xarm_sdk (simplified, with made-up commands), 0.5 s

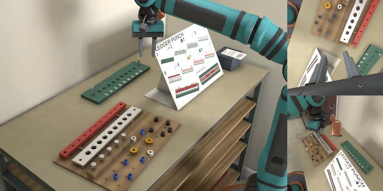R 562 112 316, 0 1 -100, 75 66 1, 34. Base. Camera -143 1001 878, 53 -65 -55, -78 -63 0
arm.set_servo_cartesian([561.6, 111.9, 316.5, 179.4, -0.6, 131.4])
arm.set_gripper_position(262)
base.move(0.0, 0.0, 0.0)

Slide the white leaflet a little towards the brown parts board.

arm.set_servo_cartesian([613.7, -42.7, 341.2, 180.1, 0.0, 106.0])
base.move(0.0, -0.1, 0.0)
